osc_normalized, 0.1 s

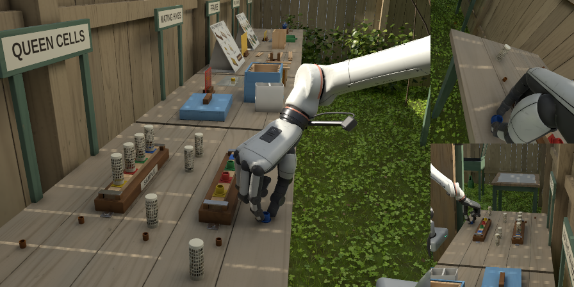R 438 -51 23, 3 3 -100, 68 73 4, 4, tips 21 47 177, 23 82 178, 9 62 103, -14 57 92, -30 56 83. Camera 365 719 471, 21 -91 -36, -97 -23 0

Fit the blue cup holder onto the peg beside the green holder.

[0.001, 0.001, 0.005, 0.000, 0.000, 0.000, 1.00, 0.000, 0.000, 0.000, 0.000, 0.000, 0.000, 0.000, 0.006, -0.013, 0.000, 0.004, -0.010, 0.003, 0.005, -0.010]
